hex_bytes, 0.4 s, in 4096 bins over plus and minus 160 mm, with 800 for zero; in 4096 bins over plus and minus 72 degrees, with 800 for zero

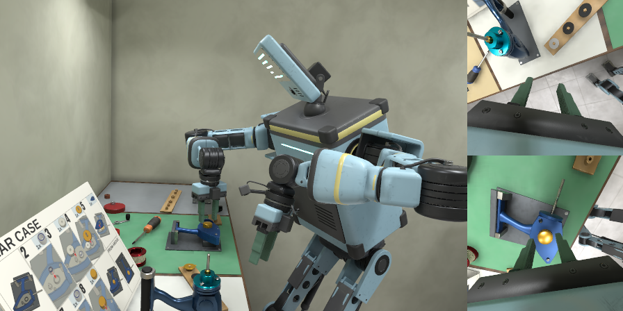R -56 451 1161, 0 100 0, 81 0 59, 41. L 88 384 765, -25 96 -15, 49 26 83, 49. Base. Camera 540, 1 19 98, 100 -7 0

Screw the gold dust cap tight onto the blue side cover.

8C68725A989582C4BE7548008008008008008008DD800800800
